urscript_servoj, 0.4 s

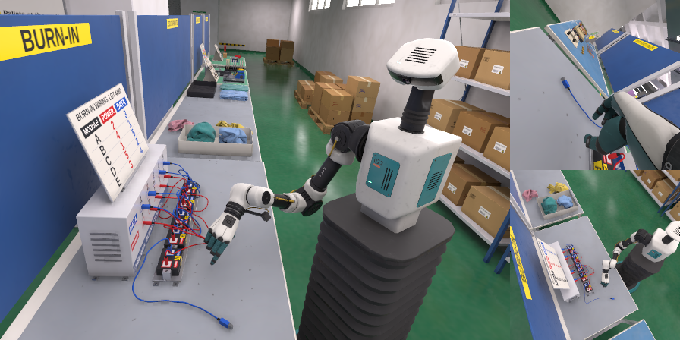R joints 0 20 121 41 -62 -40, 480 -223 939, 45 1 -89, 63 71 32, 19, tips 15 23 125, 15 70 125, 7 43 74, -10 40 66, -21 39 60. Torso joints 402. Base. Camera 821 434 1619, -52 -73 -44, -84 54 8
servoj([-0.0020, 0.3578, 2.1142, 0.7240, -1.0845, -0.7000])
rq_move(206)
set_thumb([0.015, 0.023, 0.125])
set_index([0.015, 0.070, 0.125])
set_middle([0.007, 0.043, 0.074])
set_ring([-0.010, 0.040, 0.066])
set_little([-0.021, 0.039, 0.060])
set_torso([0.402])
set_base([0.000, 0.000, 0.0000])

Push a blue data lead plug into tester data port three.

servoj([0.2291, 0.2475, 1.8493, 0.8466, -1.2821, -0.4269])
rq_move(250)
set_thumb([0.016, 0.032, 0.123])
set_index([0.016, 0.060, 0.123])
set_middle([0.007, 0.043, 0.073])
set_ring([-0.010, 0.041, 0.066])
set_little([-0.021, 0.040, 0.059])
set_base([0.000, 0.000, -0.0001])
